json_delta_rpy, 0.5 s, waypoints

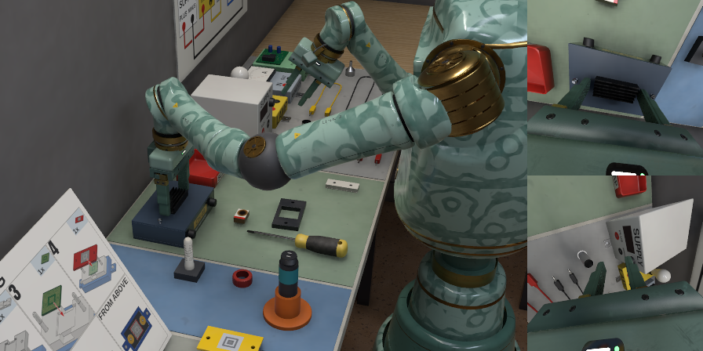R 416 -244 144, 50 0 -87, 87 -2 50, 35. L 572 104 59, 1 0 -100, 3 100 0, 84. Base. Camera 55 1294 900, 23 -82 -52, -96 -27 1

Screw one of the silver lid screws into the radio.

{"right": {"position": {"x": 0.0, "y": 0.0, "z": -0.1}}, "left": {"position": {"x": -0.3, "y": 5.6, "z": 28.0}, "rotation": {"roll": 0.0, "pitch": -0.1, "yaw": 27.4}}, "base": {"forward": 0.0, "left": 0.2, "turn_left": 0.0}}
